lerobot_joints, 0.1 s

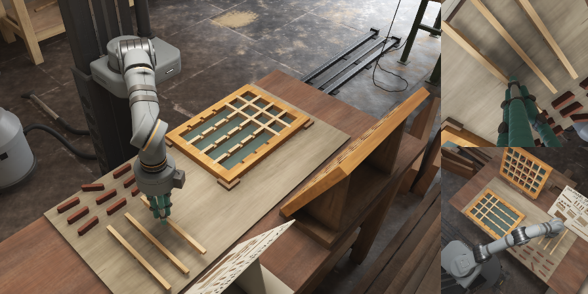R joints 23 10 52 61 -22 79 -55, 610 -313 66, 1 0 -100, 0 -100 0, 20. Torso joints 652. Base. Camera 1186 -688 963, -50 52 -69, 72 70 1
{"j1.pos": 22.6, "j2.pos": 9.6, "j3.pos": 51.7, "j4.pos": 61.1, "j5.pos": -22.0, "j6.pos": 79.0, "j7.pos": -54.7, "grip.pos": 15, "t1.pos": 651.7, "forward.pos": 0.0, "left.pos": 0.0, "turn_left.pos": 0.0}

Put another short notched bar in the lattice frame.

{"j1.pos": 21.1, "j2.pos": 10.2, "j3.pos": 46.9, "j4.pos": 66.4, "j5.pos": -21.9, "j6.pos": 78.6, "j7.pos": -53.4, "grip.pos": 11, "t1.pos": 651.8, "forward.pos": 0.0, "left.pos": 0.0, "turn_left.pos": 0.0}
